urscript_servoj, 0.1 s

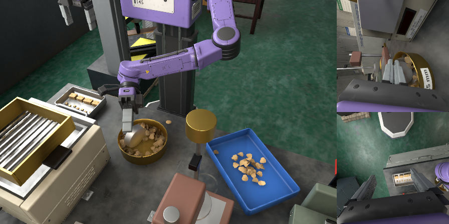R joints 141 39 59 111 97 99 -151, 429 -133 246, 0 0 -100, 0 100 0, 94. L joints 71 32 88 91 -30 101 -23, 678 189 76, 85 42 -32, -30 -12 -95, 5. Torso joints 738. Camera 1101 538 668, -64 -32 -70, -42 91 -3
servoj([2.4552, 0.6727, 1.0313, 1.9324, 1.6876, 1.7268, -2.6440]) # right
rq_move(0) # right
servoj([1.2449, 0.5519, 1.5328, 1.5815, -0.5151, 1.7587, -0.3932]) # left
rq_move(241) # left
set_torso([0.738])

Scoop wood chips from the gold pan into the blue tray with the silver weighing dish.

servoj([1.2099, 0.6416, 1.6638, 1.6335, -0.3084, 1.6041, -0.3130]) # left
